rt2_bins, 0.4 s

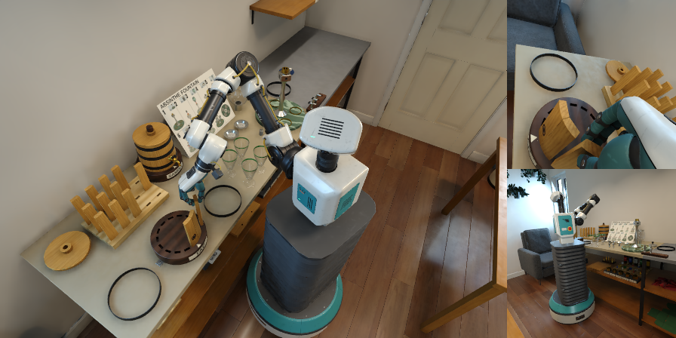R 397 -254 1023, -1 14 -99, 95 -31 -6, 9, tips 16 33 125, 22 58 125, 5 58 126, -10 40 66, -22 39 60. Base. Camera 632 333 1857, -44 -51 -74, -78 62 3

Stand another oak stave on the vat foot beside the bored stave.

0 135 127 119 127 126 128 255 128 128 128 128 128 128 128 128 128 128 128 128 128 128 128 128 128 128
